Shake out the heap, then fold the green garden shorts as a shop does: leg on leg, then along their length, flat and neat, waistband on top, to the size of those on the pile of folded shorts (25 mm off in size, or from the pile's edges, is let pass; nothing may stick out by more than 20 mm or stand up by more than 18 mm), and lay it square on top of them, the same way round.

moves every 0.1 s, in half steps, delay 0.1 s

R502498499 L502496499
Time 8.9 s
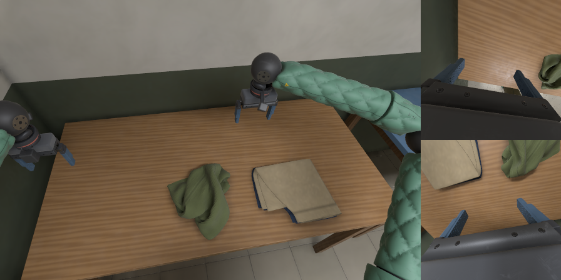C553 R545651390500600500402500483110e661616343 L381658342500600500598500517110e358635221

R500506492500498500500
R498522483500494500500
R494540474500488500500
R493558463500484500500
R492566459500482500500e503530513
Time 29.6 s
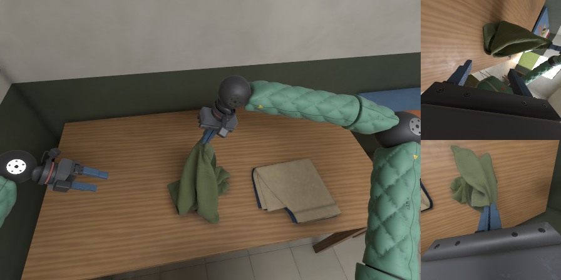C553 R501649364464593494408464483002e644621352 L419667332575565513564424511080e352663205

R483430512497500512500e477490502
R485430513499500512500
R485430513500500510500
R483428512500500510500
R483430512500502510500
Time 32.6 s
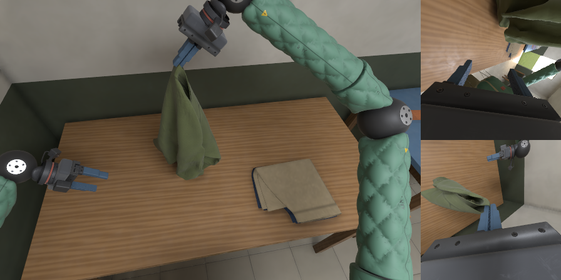C553 R482586376437577488424436487002e622606350 L419667332575565513564424511080e352663205

hold
hold
hold
hold
hold
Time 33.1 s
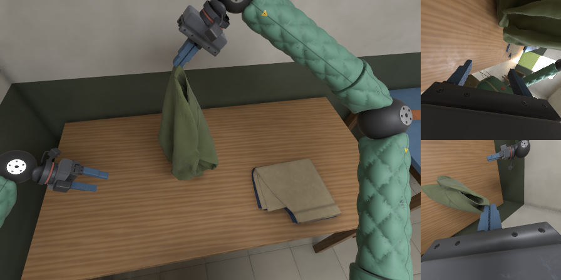C553 R482586376437577488424436486002e622606350 L419667332575565513564424511080e352663205

hold
hold
hold
hold
hold
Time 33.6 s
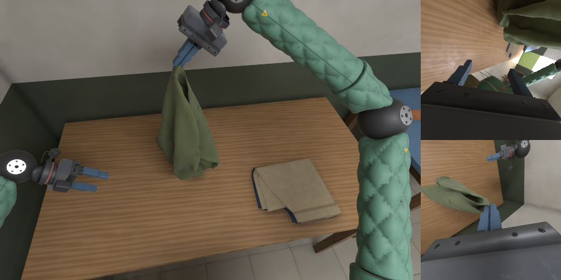C553 R482586376437577488424436486002e622606350 L419667332575565513564424511080e352663205

hold
hold
hold
hold
hold
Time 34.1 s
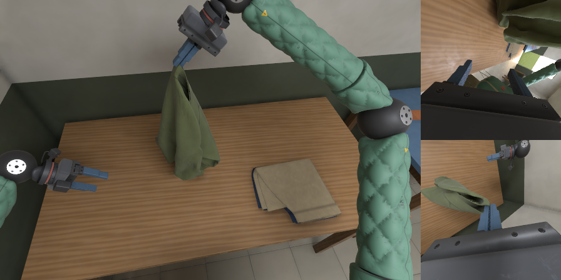C553 R482586376437577488424436486002e622606350 L419667332575565513564424511080e352663205

hold
hold
hold
hold
hold
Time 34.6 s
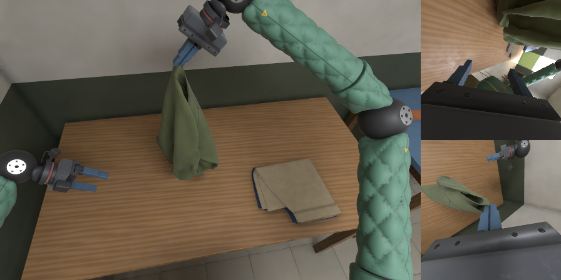C553 R482586376437577488424436486002e622606350 L419667332575565513564424511080e352663205

hold
hold
hold
hold
hold
hold
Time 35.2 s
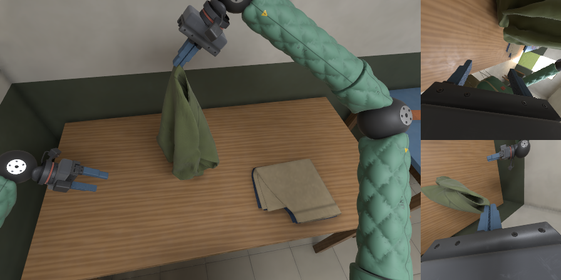C553 R482586376437577488424436486002e622606350 L419667332575565513564424511080e352663205

hold
hold
hold
hold
hold
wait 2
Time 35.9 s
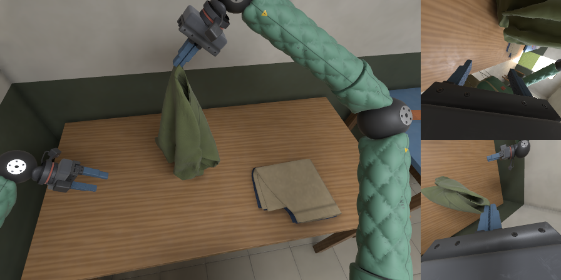C553 R482586376437577488424436486002e622606350 L419667332575565513564424511080e352663205

hold
hold
hold
hold
hold
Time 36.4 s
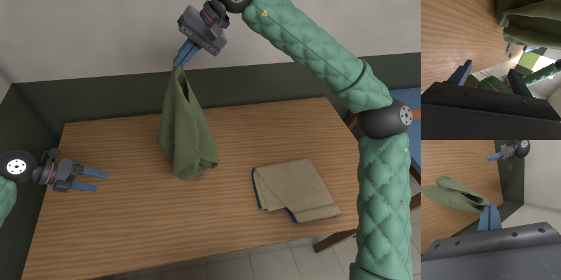C553 R482586376437577488424436486002e622606350 L419667332575565513564424511080e352663205

hold
hold
hold
hold
hold
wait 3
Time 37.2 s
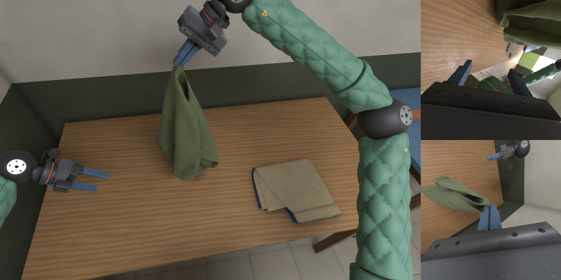C553 R482586376437577488424436486002e622606350 L419667332575565513564424511080e352663205

hold
hold
hold
hold
hold
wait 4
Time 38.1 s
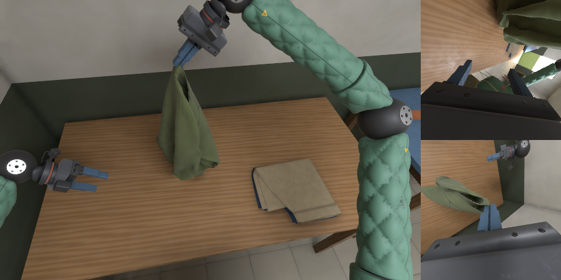C553 R482586376437577488424436486002e622606350 L419667332575565513564424511080e352663205

hold
hold
hold
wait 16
R502490499497506503500
R502482500493514502500
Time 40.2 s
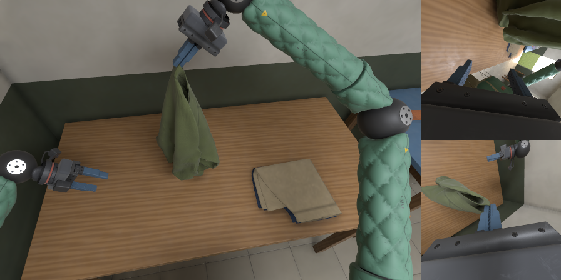C553 R482586376437577488424436487002e622606349 L419667332575565513564424511080e352663205

R504474501489520503500
R502468500486526505500
R503468505484528504500e493480488
R503468505484528504500
R501466502484528504500
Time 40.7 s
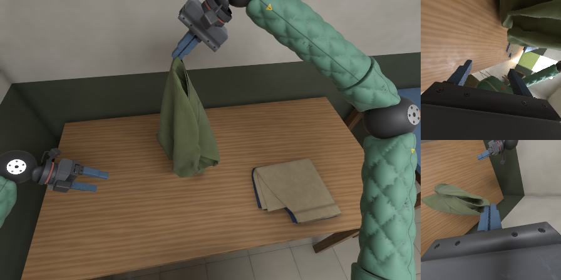C553 R482580377433574493425434508002e623601347 L419667332575565513564424511080e352663205

R501466504484530504500
R501468504484530504500
R503468505484528504500
R503466503484528504500
R503468503484528504500
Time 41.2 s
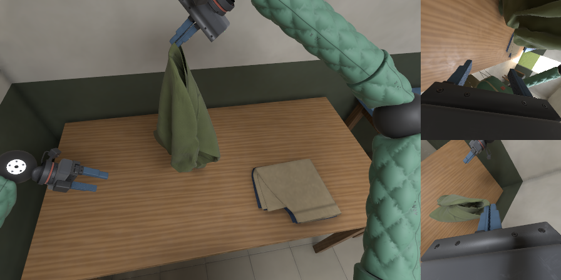C553 R481572379430571501435435540002e624594341 L419667332575565513564424511080e352663205

R503468503483528504500
R503466503483528504500
R503468505484528504500e482472483
R503468505485528502500
R505466503485530502500
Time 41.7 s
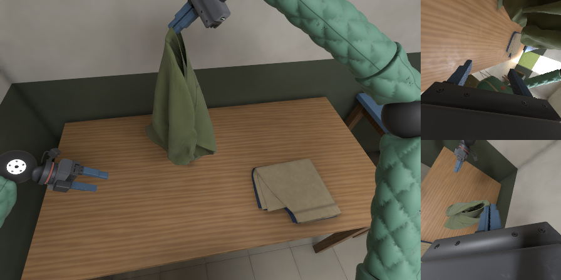C553 R481564381429570509451442565002e623586336 L419667332575565513564424511080e352663205

R505468505484530504500
R503468505484528504500
R503468503484526504500
R503474503489522503500
R504480501493518502500
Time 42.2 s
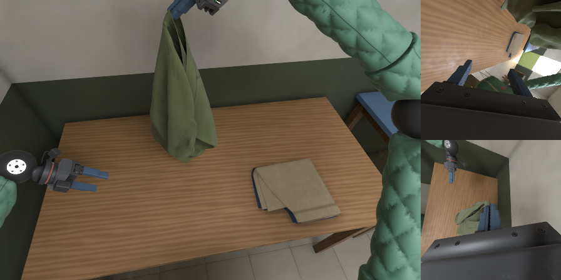C553 R481556383431570517471452583002e621580330 L419667332575565513564424511080e352663205

R504486499496510501500
hold
hold
hold
hold
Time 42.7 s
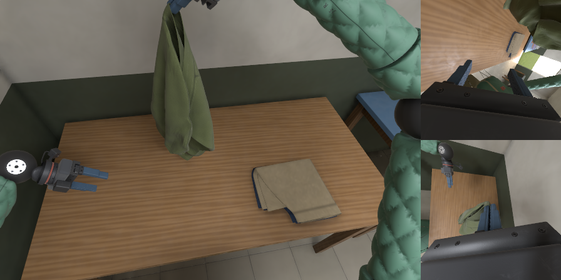C553 R481555383432570519477454586002e620579329 L419667332575565513564424511080e352663205

hold
R505494495
R507494496
hold
R505496497
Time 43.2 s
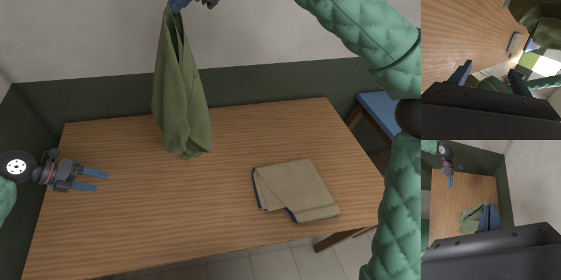C553 R481555383432570519476454586002e621579329 L419667332575565513564424511080e352663205

hold
hold
R473606526e498542541
R454682546e503570563
R490552516e490524522
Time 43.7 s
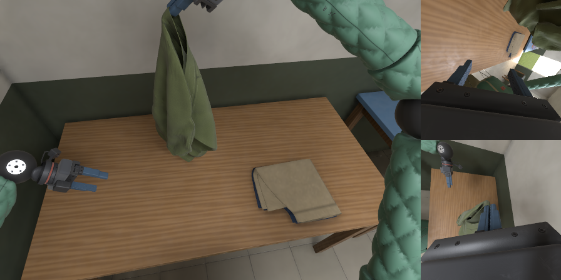C553 R479562384432570520477454585002e622581332 L419667332575565513564424511080e352662205

R537374468e477462469
R517452473e485490494
R472610514e491548543
R489542518e484524525
R532394485e475468477
